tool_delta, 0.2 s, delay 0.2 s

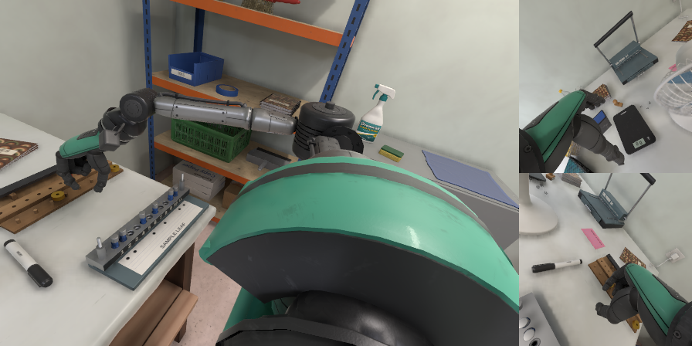R -288 374 402, -4 100 -2, -99 -4 -11, 14, tips 15 26 124, 16 68 125, 7 43 74, -10 40 65, -21 39 60. L -472 96 -188, 0 100 0, 95 0 -32, 96, tips 15 12 123, 21 -106 124, 4 -106 125, -13 -107 122, -28 -104 102. Base. Head -72 30. Camera 1228, 12 55 83, 98 -21 0

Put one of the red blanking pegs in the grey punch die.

R419569509499498506500t500500500i500500500m500500500r500501500l500500500 L500500500 B500500500 E500500
